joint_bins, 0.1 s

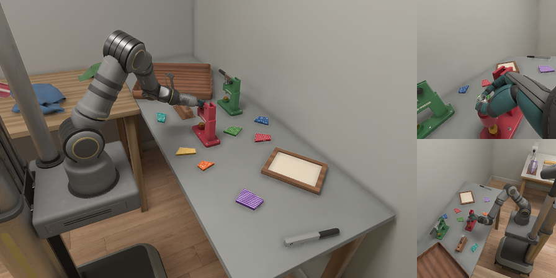R joints -7 32 40 118 69 -67 26, 521 220 945, 78 38 -50, 44 -90 1, 8, tips 13 24 104, 13 52 105, 5 38 53. Torso joints 514. Base. Camera 106 -688 1473, 36 73 -58, 90 -43 3

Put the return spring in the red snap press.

128 128 128 128 127 128 128 0 128 128 128 128 128 128 128 128 128 128 128 128 128
